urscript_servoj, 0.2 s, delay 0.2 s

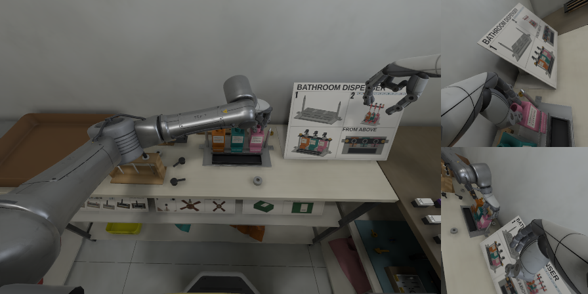R joints 100 104 -101 123 104 -42 0, 549 -415 327, 0 0 -100, 82 57 0, 36, tips 14 24 134, 26 77 136, 7 77 135, -11 43 71. L joints 63 18 -65 89 43 -62 33, 661 -136 123, 2 -1 -100, -66 75 -2, 14, tips 16 -35 134, 26 -62 135, 6 -66 135, -11 -47 60. Torso joints 784. Base. Head 1 51. Camera 132 -1 653, 63 1 -78, 2 -100 0
servoj([1.7524, 1.8180, -1.7607, 2.1474, 1.8226, -0.7388, -0.0032]) # right
rq_move(165) # right
set_thumb([0.014, 0.024, 0.134]) # right
set_index([0.026, 0.077, 0.136]) # right
set_middle([0.007, 0.077, 0.135]) # right
set_ring([-0.011, 0.043, 0.071]) # right
servoj([1.0909, 0.3121, -1.1400, 1.5577, 0.7570, -1.0734, 0.5810]) # left
rq_move(222) # left
set_thumb([0.016, -0.035, 0.134]) # left
set_index([0.026, -0.062, 0.135]) # left
set_middle([0.006, -0.066, 0.135]) # left
set_ring([-0.011, -0.047, 0.060]) # left
set_torso([0.784])
set_base([0.000, 0.000, 0.0000])
set_head([0.0189, 0.8849])

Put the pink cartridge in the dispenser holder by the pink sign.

servoj([1.7521, 1.8174, -1.7607, 2.1463, 1.8234, -0.7388, -0.0041]) # right
set_thumb([0.014, 0.025, 0.134]) # right
set_middle([0.007, 0.076, 0.135]) # right
servoj([1.0902, 0.3113, -1.1409, 1.5568, 0.7564, -1.0726, 0.5812]) # left
rq_move(210) # left
set_thumb([0.016, -0.032, 0.133]) # left
set_index([0.026, -0.065, 0.136]) # left
set_middle([0.006, -0.070, 0.135]) # left
set_ring([-0.011, -0.046, 0.061]) # left
set_base([0.000, 0.000, 0.0003])
